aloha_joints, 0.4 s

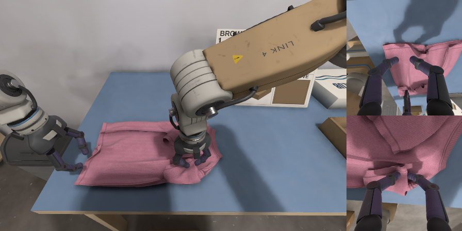R joints 123 -8 -115 102 -62 23 -84, 334 -55 822, 2 -10 -100, 20 -97 10, 14, tips 0 -16 146, 0 15 146. L joints 124 54 -111 128 -69 19 -15, 330 262 860, 1 -23 -97, 100 -1 1, 24, tips 0 21 146, 0 -20 147. Torso joints 374. Base. Head 0 45. Camera 117 3 1244, 70 0 -71, 0 -100 0
[2.169, 0.938, -1.945, 2.229, -1.196, 0.330, -0.260, 0.19, 0.000, 0.021, 0.146, 0.000, -0.020, 0.147, 2.149, -0.140, -2.011, 1.776, -1.074, 0.402, -1.463, 0.11, 0.000, -0.016, 0.146, 0.000, 0.015, 0.146, 0.374, 0.000, 0.000, 0.000, 0.002, 0.786]

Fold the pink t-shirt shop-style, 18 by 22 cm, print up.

[2.166, 1.014, -1.928, 2.387, -1.194, 0.299, -0.174, 0.19, 0.000, 0.020, 0.146, 0.000, -0.020, 0.147, 2.149, -0.160, -2.011, 1.758, -1.080, 0.414, -1.464, 0.00, 0.000, 0.000, 0.139, 0.000, -0.008, 0.136, 0.374, 0.000, 0.000, 0.000, 0.003, 0.786]
